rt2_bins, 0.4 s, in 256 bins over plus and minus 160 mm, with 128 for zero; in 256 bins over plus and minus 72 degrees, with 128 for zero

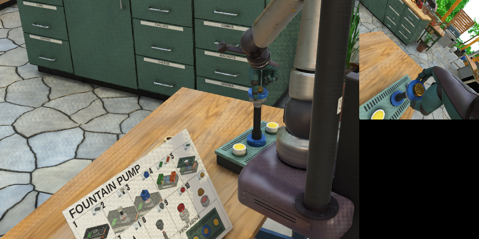R 379 -246 238, 0 -1 -100, 36 -93 1, 50, tips 15 14 124, 25 79 125, 7 79 125, -9 34 68, -19 34 61. Base. Camera -495 982 1017, 61 -61 -50, -73 -68 -4

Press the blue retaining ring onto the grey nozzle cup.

0 128 128 128 128 128 128 182 122 84 149 131 152 135 129 150 136 128 128 128 127 129 128 128 128 128
